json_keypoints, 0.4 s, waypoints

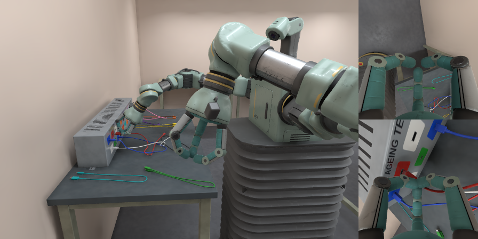R 694 -186 107, 58 -6 -81, -80 10 -59, 0, tips 0 -7 132, 6 1 133, -7 2 132. L 420 410 269, 35 13 -93, 87 32 38, 12, tips 0 14 132, 12 -7 132, -12 -7 133. Base. Camera 459 829 487, -4 -95 -30, -100 4 -2
{"right": {"points": [624.3, -179.7, 203.9, 702.5, -187.3, 112.7, 686.4, -185.3, 100.9], "thumb": [0.0, -7.3, 132.4], "index": [6.5, 0.6, 133.1], "middle": [-6.8, 1.5, 131.7]}, "left": {"points": [377.4, 395.2, 379.7, 434.0, 415.4, 274.6, 405.9, 405.0, 262.4], "thumb": [0.0, 14.4, 132.5], "index": [12.2, -7.1, 132.5], "middle": [-12.1, -7.3, 132.6]}, "base": [0.0, 0.0, 0.000]}

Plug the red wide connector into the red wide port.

{"right": {"points": [630.2, -176.5, 200.3, 716.1, -185.0, 114.7, 684.6, -181.0, 91.6], "thumb": [0.0, 10.2, 117.0], "index": [-20.5, -11.4, 105.0], "middle": [17.0, -9.5, 108.2]}, "left": {"points": [377.2, 394.5, 380.0, 434.0, 414.8, 275.0, 405.6, 404.3, 262.7], "thumb": [0.0, 14.4, 132.6], "index": [12.2, -7.3, 133.0], "middle": [-12.1, -7.5, 133.1]}, "base": [-0.3, 0.0, 0.000]}
